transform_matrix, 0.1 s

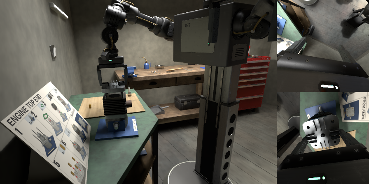R 572 -100 245, 0 -1 -100, 90 -43 0, 106. L 485 407 427, 0 0 -100, 0 100 0, 110. Base. Camera 848 605 425, -48 -83 -30, -86 51 -4
right matrix: 0.429 0.903 -0.001 0.572 0.903 -0.429 -0.005 -0.100 -0.005 0.001 -1.000 0.245; gripper: 0.106
left matrix: -1.000 0.001 0.001 0.485 0.001 1.000 0.001 0.407 -0.001 0.001 -1.000 0.427; gripper: 0.110
base: 0.000 0.000 0.000

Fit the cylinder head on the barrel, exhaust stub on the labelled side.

right matrix: 0.429 0.903 -0.001 0.572 0.903 -0.429 -0.006 -0.100 -0.005 0.002 -1.000 0.242; gripper: 0.090
left matrix: -1.000 0.001 0.002 0.485 0.001 1.000 0.001 0.407 -0.002 0.001 -1.000 0.427
